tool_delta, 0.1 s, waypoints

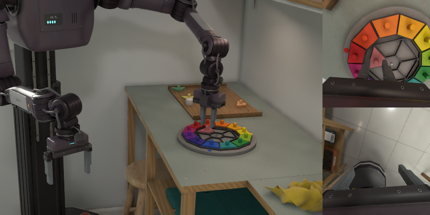R -251 654 1265, 0 100 0, -79 0 -62, 110. L 190 633 1661, 0 100 0, 83 0 -56, 29. Base. Camera 1465, 1 33 94, 100 -3 0

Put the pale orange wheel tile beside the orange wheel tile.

R500500500500500500500 L544494480500500500500 B500500499
